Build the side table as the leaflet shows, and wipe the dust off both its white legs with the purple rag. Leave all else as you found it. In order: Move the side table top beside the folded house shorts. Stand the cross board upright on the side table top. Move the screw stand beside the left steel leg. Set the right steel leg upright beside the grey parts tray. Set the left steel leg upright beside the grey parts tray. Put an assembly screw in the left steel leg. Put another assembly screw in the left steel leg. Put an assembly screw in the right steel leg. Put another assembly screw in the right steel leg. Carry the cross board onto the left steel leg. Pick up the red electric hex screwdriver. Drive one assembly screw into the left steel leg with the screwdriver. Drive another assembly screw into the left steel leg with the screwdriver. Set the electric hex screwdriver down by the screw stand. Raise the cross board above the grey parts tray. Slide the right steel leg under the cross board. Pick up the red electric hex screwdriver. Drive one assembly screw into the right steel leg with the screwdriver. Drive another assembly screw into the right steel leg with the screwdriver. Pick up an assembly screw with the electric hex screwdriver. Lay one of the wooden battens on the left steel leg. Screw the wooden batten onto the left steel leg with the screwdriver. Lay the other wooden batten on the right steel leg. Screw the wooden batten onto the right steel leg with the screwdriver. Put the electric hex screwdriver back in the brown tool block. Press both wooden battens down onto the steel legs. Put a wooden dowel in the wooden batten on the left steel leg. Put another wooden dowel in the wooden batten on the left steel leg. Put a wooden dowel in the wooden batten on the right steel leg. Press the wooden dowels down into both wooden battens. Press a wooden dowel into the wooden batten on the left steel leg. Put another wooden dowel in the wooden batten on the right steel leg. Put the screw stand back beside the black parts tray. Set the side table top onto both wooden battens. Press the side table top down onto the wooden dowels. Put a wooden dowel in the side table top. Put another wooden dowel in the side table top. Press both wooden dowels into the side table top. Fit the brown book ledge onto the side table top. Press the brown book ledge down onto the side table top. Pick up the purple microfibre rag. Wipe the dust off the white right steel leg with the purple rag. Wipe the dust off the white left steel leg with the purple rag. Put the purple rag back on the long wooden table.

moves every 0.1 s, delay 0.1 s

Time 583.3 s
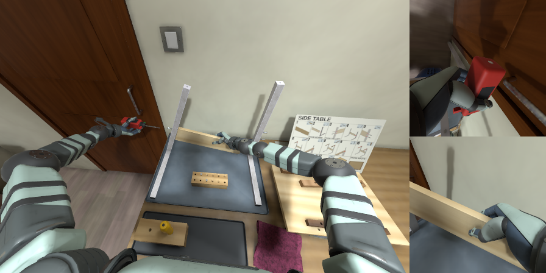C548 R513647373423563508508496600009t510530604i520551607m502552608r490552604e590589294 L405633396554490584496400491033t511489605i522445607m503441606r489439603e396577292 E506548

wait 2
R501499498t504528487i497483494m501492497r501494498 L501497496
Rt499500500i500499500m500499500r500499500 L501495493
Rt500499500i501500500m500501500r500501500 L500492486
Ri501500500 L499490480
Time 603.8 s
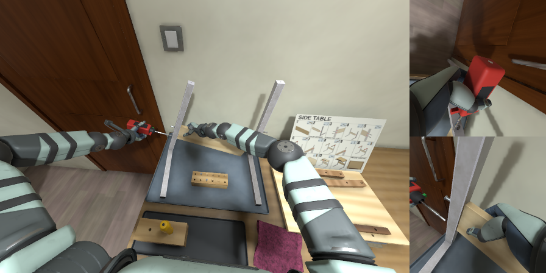C548 R474635377428569494492500600009t515529605i518551605m500549605r490548601e558582304 L421626382538501593529405489028t511487604i518448606m503445605r489439602e393555284 E506548

R501500499501499501500
Rt503546466i498470482m504487493
hold
hold
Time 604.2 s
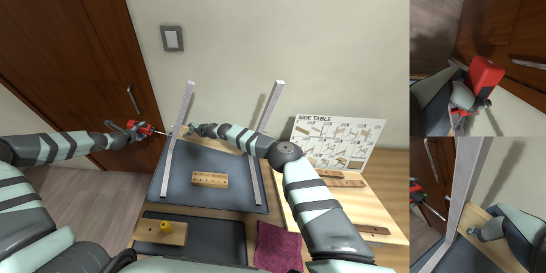C548 R474636377427568494491499600009t515529605i518551605m502549605r490548601e558582304 L421626382538501593529405489028t511487604i518448606m503445605r489439602e393555284 E506548

Rm501485492 Lt507448472m501513494
hold
hold
hold
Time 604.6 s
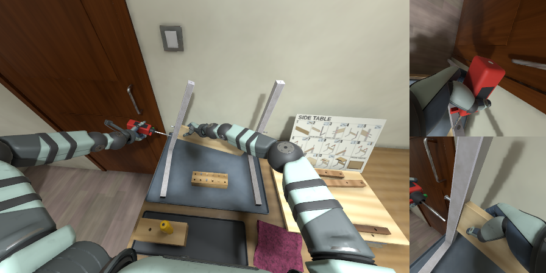C548 R474636377427568494491499600009t515529605i518551605m504549605r490548601e558582304 L421626382538501593529405489028t509486604i518448606m503444605r489439602e393555284 E506548

hold
L500498499i497532484
L498498500
L495500501
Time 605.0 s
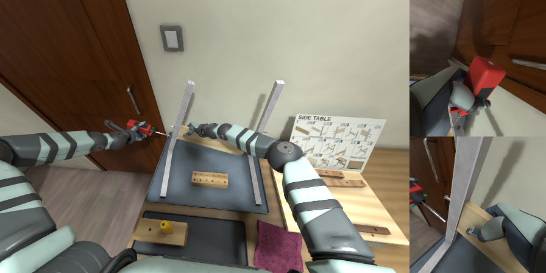C548 R474636377427568494491499600009t515529605i518551605m504549605r490548601e558582304 L421626382538501593529405489028t509486604i519448606m503444605r489438602e393555284 E506548

L494502501
L494506501
Rt501546466r501498500 L495510501500499501500
L495513500
